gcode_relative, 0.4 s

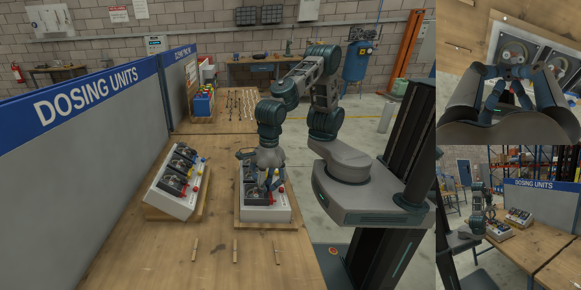R 377 111 133, 0 0 -100, -46 -89 0, 23, tips 0 -20 157, 22 0 157, 0 22 158, -20 0 157. Base. Camera 473 723 612, 9 -88 -46, -100 -8 -5

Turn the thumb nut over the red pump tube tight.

G91 G1 X0.2 Y0.4 Z3.1 A0.2 B-0.2 C41.8 S28.6
M100 (thumb) 0.0 -1.5 0.5
M100 (ring) -1.3 0.0 0.6
